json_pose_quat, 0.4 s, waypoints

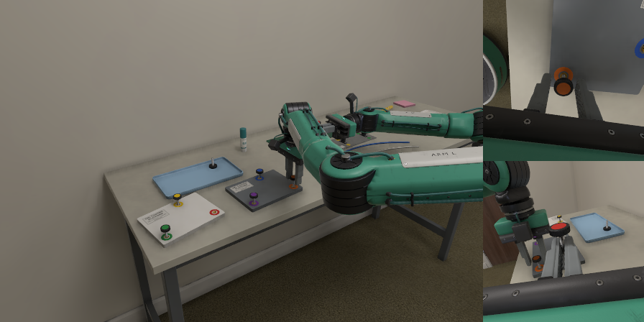R 750 244 147, 17 99 -1, 99 -17 0, 5. L 681 389 45, 0 -1 -100, 100 -1 0, 34. Camera -41 1001 590, 77 -45 -46, -52 -85 -3
{"right": {"position": [0.750, 0.244, 0.147], "rotation": [0.454, -0.542, -0.459, -0.538], "gripper": 0.005}, "left": {"position": [0.681, 0.389, 0.045], "rotation": [0.002, 0.711, 0.703, -0.002], "gripper": 0.034}}

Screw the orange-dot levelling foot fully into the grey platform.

{"right": {"gripper": 0.004}, "left": {"position": [0.681, 0.389, 0.044], "rotation": [0.000, 0.331, 0.944, -0.004]}}
